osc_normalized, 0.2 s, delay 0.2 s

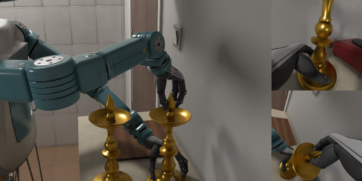R 593 -112 272, 0 -1 -100, 79 61 0, 21, tips 13 29 123, 24 64 124, 6 66 125. L 596 -113 27, 4 -75 -66, -100 2 -9, 84, tips 19 2 125, 21 -96 126, 6 -98 125. Base. Camera 452 -990 648, 4 93 -35, 100 -5 0

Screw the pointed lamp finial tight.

[0.000, 0.000, 0.000, 0.000, 0.000, 0.000, 0.87, 0.000, 0.000, 0.000, 0.000, 0.000, 0.000, 0.000, 0.000, 0.000, 0.000, 0.000, 0.000, 0.000, 0.000, 0.000, -0.70, 0.000, 0.000, 0.000, 0.000, 0.000, 0.000, 0.000, 0.000, 0.000, 0.000, 0.000, 0.000]
